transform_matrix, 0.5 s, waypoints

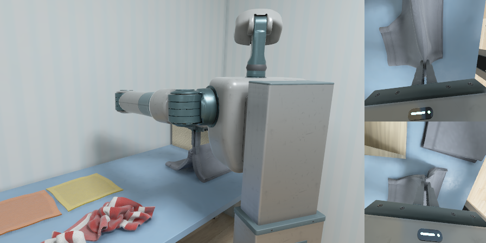R 556 -125 134, 0 0 -100, -89 -46 0, 8. L 471 47 134, 0 0 -100, -89 -45 -1, 7. Base. Camera -688 493 563, 93 -30 -22, -30 -95 1
right matrix: 0.459 -0.888 -0.003 0.556 -0.888 -0.459 0.001 -0.125 -0.002 0.002 -1.000 0.134; gripper: 0.008
left matrix: 0.454 -0.891 0.003 0.471 -0.891 -0.454 0.005 0.047 -0.003 -0.005 -1.000 0.134; gripper: 0.007
base: 0.000 0.000 0.000

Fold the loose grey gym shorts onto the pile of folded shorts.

right matrix: 0.460 -0.888 -0.002 0.556 -0.888 -0.460 0.000 -0.125 -0.001 0.002 -1.000 0.193
left matrix: 0.454 -0.891 0.003 0.471 -0.891 -0.454 0.005 0.047 -0.003 -0.005 -1.000 0.194; gripper: 0.004
